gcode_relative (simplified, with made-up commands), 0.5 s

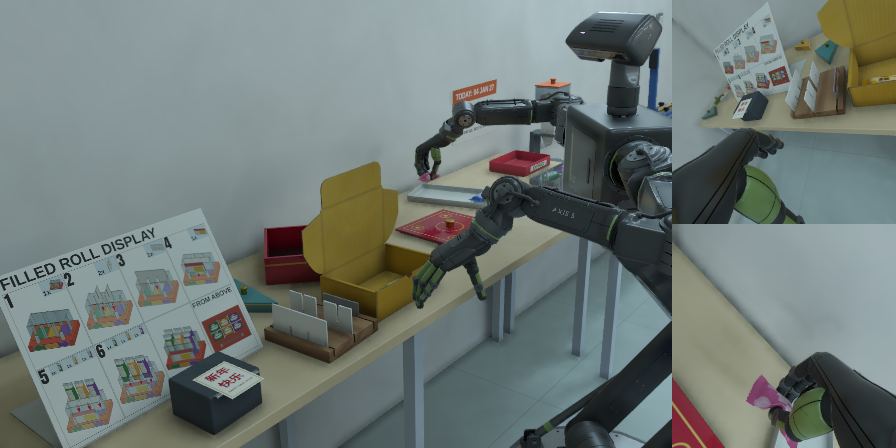R 371 -601 116, 3 -1 -100, 88 -48 3, 11, tips 18 34 124, 21 61 126, 4 58 127, -12 60 122, -27 63 110. L 439 328 149, 0 -1 -100, -100 -1 0, 96, tips 15 12 123, 21 -106 124, 4 -106 125, -13 -107 122, -28 -104 102. Base. Camera 623 1549 740, 2 -94 -34, -100 0 -5

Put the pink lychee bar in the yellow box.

T1 G91 G1 X24.1 Y143.7 Z19.9 A0.3 B0.6 C-5.0 S7.5
